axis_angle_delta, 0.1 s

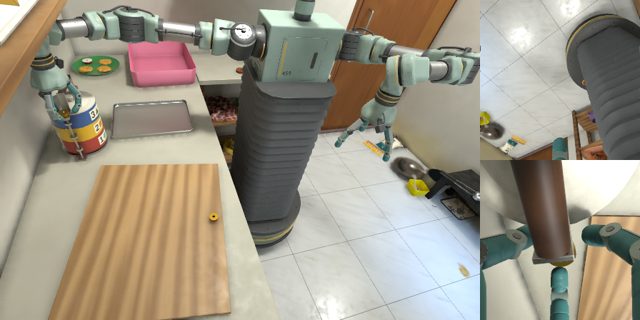R 198 -800 208, 0 1 -100, 53 85 0, 46, tips 0 -31 146, 27 15 146, -27 15 146. L 438 114 237, 0 0 -100, 0 -100 0, 142, tips 0 82 147, 71 -41 147, -71 -41 147. Base. Camera 987 -434 732, -70 20 -69, 18 98 10

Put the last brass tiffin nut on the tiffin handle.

right position: 0.0 0.0 0.3; rotation: -0.31 -0.21 0.93 1.1; gripper: 4.5; index: 0.0 0.0 0.0; middle: -0.1 0.0 0.0
left position: 0.0 0.0 0.0
base: 0.0 0.0 0.0
